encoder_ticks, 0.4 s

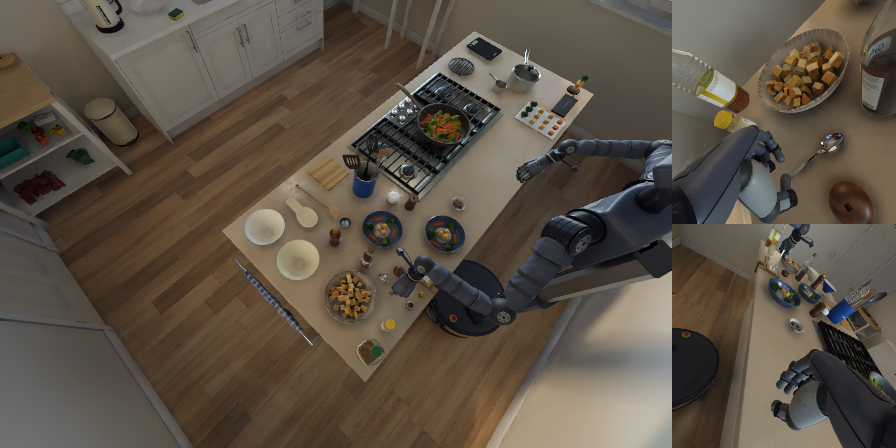R joints 57 65 -84 113 96 -45 -50, 399 -196 1028, 0 0 -100, 9 100 0, 16, tips 15 32 124, 21 63 126, 4 63 126, -13 63 121, -28 65 109. L joints -34 37 45 97 24 -90 79, 188 659 971, 2 -21 -98, 33 -92 21, 8, tips 17 -30 106, 18 -63 108, 6 -44 74, -10 -40 66, -21 -39 60. Torso joints 905. Base. Camera 70 1067 2210, 37 -20 -91, -41 -91 3
2692,2791,1091,3332,3138,1536,1479,16,15,32,124,21,63,126,4,63,126,-13,63,121,-28,65,109,1658,2471,2558,3153,2316,1023,2951,8,17,-30,106,18,-63,108,6,-44,74,-10,-40,66,-21,-39,60,905,0,0,2048

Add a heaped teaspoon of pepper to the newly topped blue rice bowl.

2692,2791,1091,3332,3138,1536,1478,16,15,32,124,20,63,126,4,62,125,-13,63,121,-28,65,109,1676,2469,2540,3134,2295,1021,2977,8,17,-29,105,18,-63,108,6,-44,75,-10,-41,66,-21,-39,60,905,0,0,2048
